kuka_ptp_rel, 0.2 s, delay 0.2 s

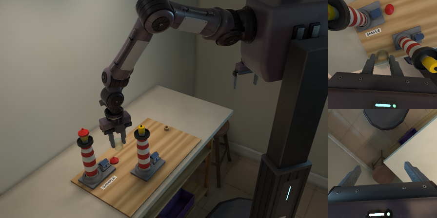R joints -6 4 -28 112 3 -105 25, 369 -69 214, 0 0 -100, 0 100 0, 110. L joints 36 120 -101 98 -27 16 -90, 92 641 236, 0 0 -100, 24 -97 0, 35. Torso joints 930. Base. Camera -857 731 1021, 79 -23 -56, -30 -95 -2

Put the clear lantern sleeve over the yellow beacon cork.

L: PTP_REL {A1 0.17, A2 5.41, A3 4.11, A4 7.65, A5 -3.58, A6 -1.33, A7 2.14}
L: GRIP(31.7)
